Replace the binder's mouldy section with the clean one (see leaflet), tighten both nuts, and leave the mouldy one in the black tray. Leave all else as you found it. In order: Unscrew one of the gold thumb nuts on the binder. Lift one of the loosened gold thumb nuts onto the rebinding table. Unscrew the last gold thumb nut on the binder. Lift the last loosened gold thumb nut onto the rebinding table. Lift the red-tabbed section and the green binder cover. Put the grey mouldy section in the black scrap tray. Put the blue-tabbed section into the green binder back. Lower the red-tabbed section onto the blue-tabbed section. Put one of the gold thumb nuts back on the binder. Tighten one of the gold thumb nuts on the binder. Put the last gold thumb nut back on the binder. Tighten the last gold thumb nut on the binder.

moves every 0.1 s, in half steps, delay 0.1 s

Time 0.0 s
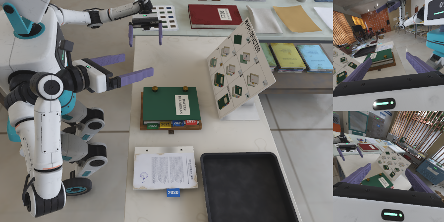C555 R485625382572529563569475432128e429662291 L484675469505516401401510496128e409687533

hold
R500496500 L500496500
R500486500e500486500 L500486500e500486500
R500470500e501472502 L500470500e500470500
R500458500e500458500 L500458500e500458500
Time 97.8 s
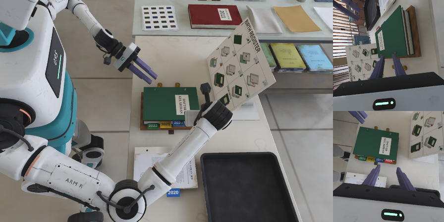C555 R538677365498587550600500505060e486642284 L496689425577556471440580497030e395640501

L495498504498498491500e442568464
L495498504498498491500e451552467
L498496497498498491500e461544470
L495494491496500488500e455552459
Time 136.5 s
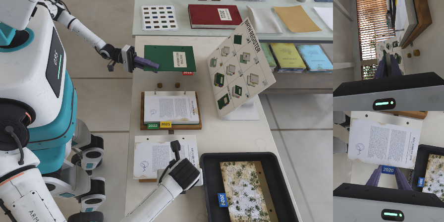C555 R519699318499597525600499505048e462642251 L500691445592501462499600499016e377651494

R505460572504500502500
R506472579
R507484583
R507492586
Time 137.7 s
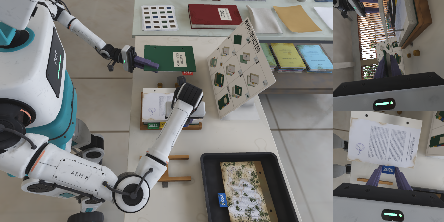C555 R523691374498597526600500504048e487645294 L500691445592501462499600499016e377651494

R503506546
R501512524
R502514509
R498514501
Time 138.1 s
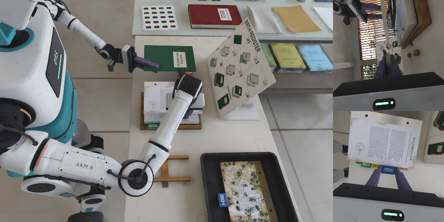C555 R524694381499596526600500504048e488646300 L500691445592501462499600499016e377651494

R497510500
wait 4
R500496500
hold
hold
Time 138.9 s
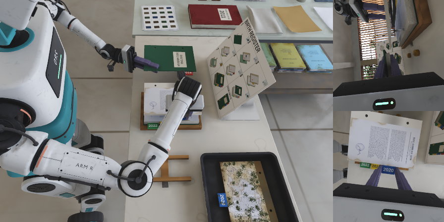C555 R524695381499596526600500504048e487646300 L500691445592501462499600499016e377651494

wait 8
R497502500
R497508500
R497510500
R498508501
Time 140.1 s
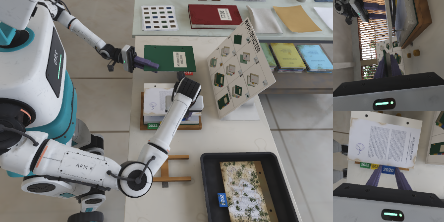C555 R523697381499596526600500504048e487647300 L500691445592501462499600499016e377651494

R500508500
R500510500
R499510498
R497508500
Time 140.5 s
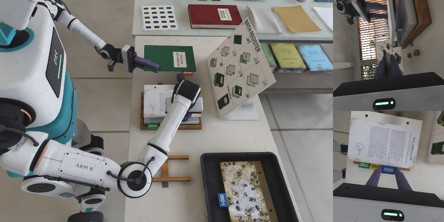C555 R523699381499596526600500504048e487648300 L500691445592501462499600499016e377651494

R498512501
R498520501
R500522500
R500522500
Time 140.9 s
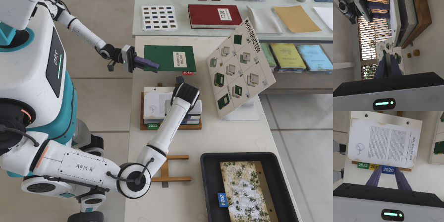C555 R523703381499596526600500504048e486649300 L500691445592501462499600499016e377651494

R500516500
R498510501
R500504500
hold
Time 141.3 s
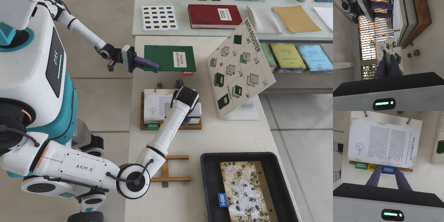C555 R523707381499596526600500504048e485651300 L500691445592501462499600499016e377651494

hold
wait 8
R498500501500500500512
hold
hold
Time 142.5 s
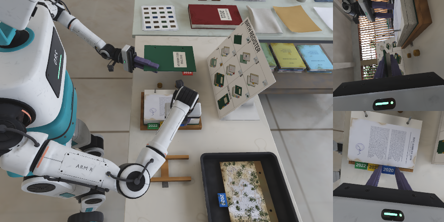C555 R523707381499597525600500504048e485651300 L500691445592501462499600499016e377651494

hold
hold
R499500498
R500494490
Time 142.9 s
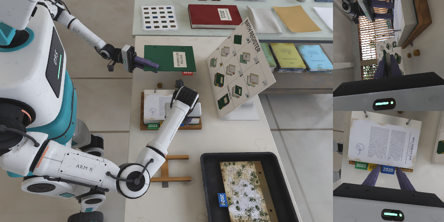C555 R523707381499596526600500504060e485651300 L500691445592501462499600499016e377651494

R501484472
R504474464503500500500 L501498479
R509470470e497496477 L503498442
R515470483503500500500 L505496415
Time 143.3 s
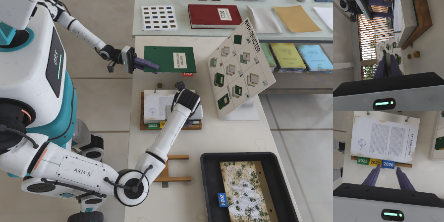C555 R524703376499596527600500504060e485650295 L500691442592501462499600499016e377652493

R520468497 L505496405
R526466505503500500500 L503498406503500498500
R526466507 L503498406
R526466505 L503496406502500496500
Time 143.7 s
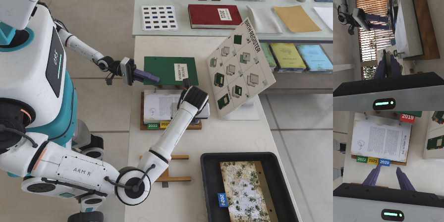C555 R529696375498596529600500504060e486647296 L501691422593501462499600499016e374668481

R528464506502498499500 L503496406
R528464506 L504496408
R528466506503500500500 L504496408503500498500
R521474504 L502498412
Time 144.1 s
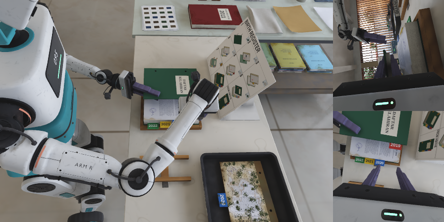C555 R536687377498595531600500505060e489641301 L502691399593500462499600500016e370686452

L502498422
R503496500 L503504442
L501512466
L498518484
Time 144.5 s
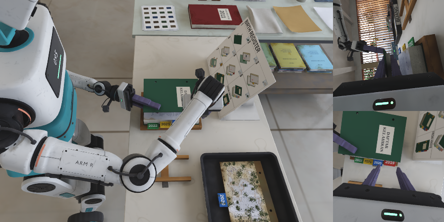C555 R537685377498595531600500505060e490639301 L503693387593501463499600500016e370689438

L499516496
L500514500
hold
hold
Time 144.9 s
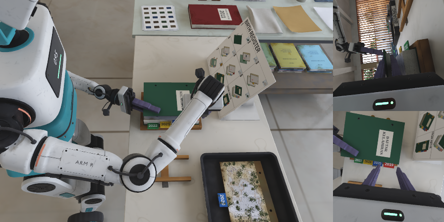C555 R537685377498595531600500505060e490639301 L503696386593501463499600500016e371689440

L499496498502500496500
hold
L500498500
hold
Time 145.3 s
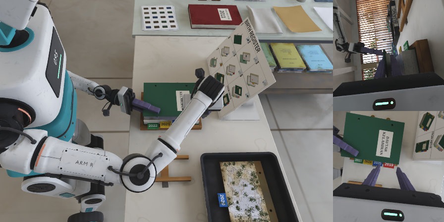C555 R537685377498595531600500505060e490639301 L503696386593500463500600500016e371689440

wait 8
L497498500
L496500498
L499504498
L500506500
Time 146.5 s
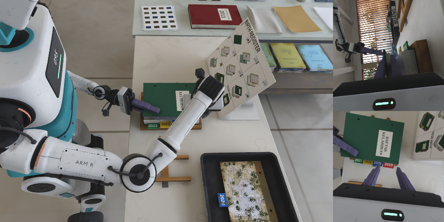C555 R537685377498595531600500505060e490639301 L502696386593500463500600500016e371689441

L500502500500500497500
L500498500498500497500
L500496500493500498500
L498496501490502497500
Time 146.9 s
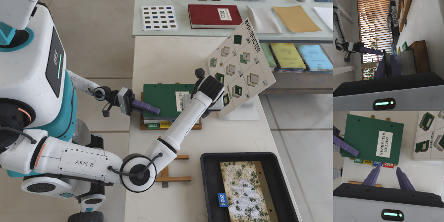C555 R537685377498595531600500505060e490639301 L503697386593499463500600497016e372689442

L498494501488500497500
L500494503486500495500
L500494503488500497500
L500494503490502497500
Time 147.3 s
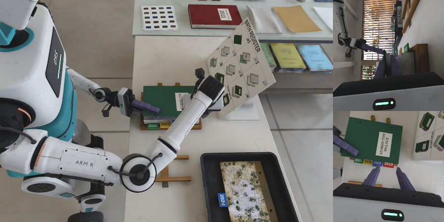C555 R537685377498595531600500505060e490639301 L502696386593494463501599487016e374689446

L500490503492500496500
L498492501495500497500
L500494500498500497500
hold
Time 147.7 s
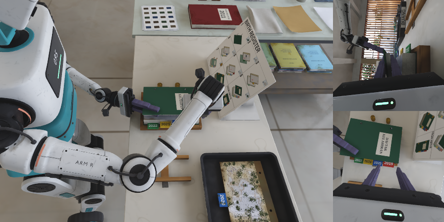C555 R537685377498595531600500505060e490639301 L502695387593492463501598480016e376688449

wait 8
R498502501
R499514508
R499528518
R499530518
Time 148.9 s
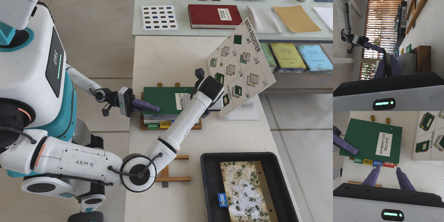C555 R537687377498595531600500505060e490640302 L502695387593491463501598480016e376688449

R500526510
R500520503
R500516503
R500508503
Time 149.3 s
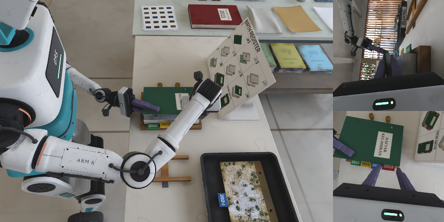C555 R537693380498595531600500505060e489642304 L502695387593492463501598480016e376688449

hold
hold
R499500498500500500460
R499500498500500500460
